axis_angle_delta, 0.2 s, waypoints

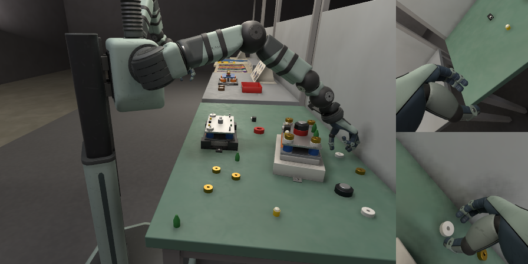R 665 -375 888, 0 -1 -100, 88 -48 0, 39, tips 12 14 104, 20 65 105, 5 65 105, -8 34 55. L 373 388 1016, 0 -1 -100, -94 34 -1, 37, tips 12 -15 105, 20 -64 105, 5 -64 105, -8 -34 55. Base. Camera -75 -910 1248, 35 86 -37, 93 -37 1

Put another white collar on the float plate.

right position: 0.2 0.0 -0.7; gripper: 3.8; thumb: 0.0 0.0 0.0; index: 0.0 0.0 0.0; middle: 0.0 0.0 0.0; ring: 0.0 0.0 0.0
left position: 0.0 0.0 0.0; thumb: 0.0 0.0 0.0; index: 0.0 0.0 0.0; middle: 0.0 0.0 0.0; ring: 0.0 0.0 -0.1
base: 0.0 0.0 0.0
